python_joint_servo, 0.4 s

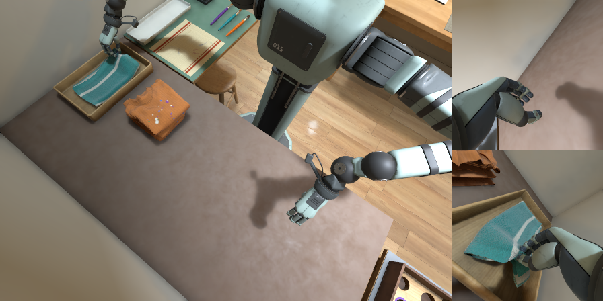R joints 73 95 67 66 13 -30 -99, 341 -654 852, 2 2 -100, 100 4 3, 5, tips 13 31 104, 18 48 105, 3 49 105, -10 45 102. L joints 125 78 36 134 38 38 -54, 425 293 935, 9 0 -100, -100 3 -9, 27, tips 13 -20 104, 18 -59 105, 4 -60 105, -11 -60 103. Torso joints 779. Base. Camera 651 145 1616, -32 -18 -93, -63 78 7
right.servo_j([1.277, 1.659, 1.164, 1.156, 0.231, -0.515, -1.733])
right.gripper.move(0.005)
right.move_thumb(0.013, 0.031, 0.104)
right.move_index(0.018, 0.048, 0.105)
right.move_middle(0.003, 0.049, 0.105)
right.move_ring(-0.010, 0.045, 0.102)
left.servo_j([2.176, 1.358, 0.637, 2.335, 0.658, 0.659, -0.944])
left.gripper.move(0.027)
left.move_thumb(0.013, -0.020, 0.104)
left.move_index(0.018, -0.059, 0.105)
left.move_middle(0.004, -0.060, 0.105)
left.move_ring(-0.011, -0.060, 0.103)
torso.move(0.779)
base.move(0.000, 0.000, 0.000)

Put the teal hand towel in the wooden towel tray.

right.servo_j([1.285, 1.641, 1.210, 1.138, 0.352, -0.502, -1.779])
right.gripper.move(0.019)
right.move_thumb(0.012, 0.022, 0.105)
right.move_index(0.018, 0.055, 0.105)
right.move_middle(0.003, 0.056, 0.106)
right.move_ring(-0.010, 0.054, 0.102)
left.servo_j([2.176, 1.359, 0.636, 2.336, 0.658, 0.659, -0.945])
left.gripper.move(0.028)
left.move_thumb(0.013, -0.019, 0.104)
left.move_index(0.018, -0.060, 0.105)
left.move_ring(-0.011, -0.060, 0.102)
